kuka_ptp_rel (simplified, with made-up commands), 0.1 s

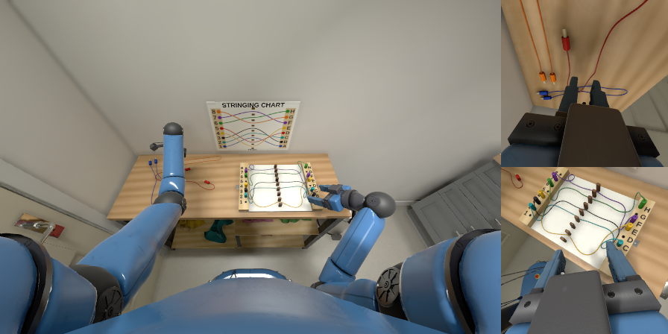R joints 35 -5 133 46 -107 -53, 429 -276 985, 54 45 -71, 64 -77 0, 71. L joints 10 39 66 -16 -103 -100, 641 373 918, -2 26 -97, -100 -7 0, 24. Torso joints 679. Base. Camera 105 -1 1597, 60 -1 -80, -1 -100 0

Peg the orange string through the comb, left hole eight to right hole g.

R: PTP_REL {A1 -0.29, A2 0.09, A3 -0.12, A4 -0.20, A5 0.12, A6 0.14}
L: PTP_REL {A1 0.05, A2 0.25, A3 -0.65, A4 0.05, A5 0.32, A6 0.05}
SET_base({forward 2.5, left 1.5, turn_left 0.00})
